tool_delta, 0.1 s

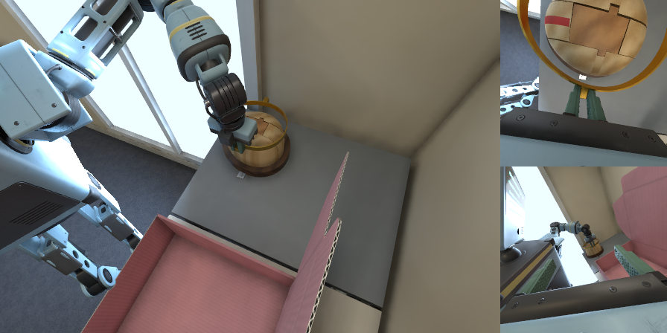R -502 273 -130, 64 7 77, 74 21 -64, 110. L -72 600 410, 2 100 5, 90 0 -44, 14. Base. Camera 1596, -6 86 50, 100 6 0

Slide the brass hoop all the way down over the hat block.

R500500500500500500500 L502500517500501499487 B500500500
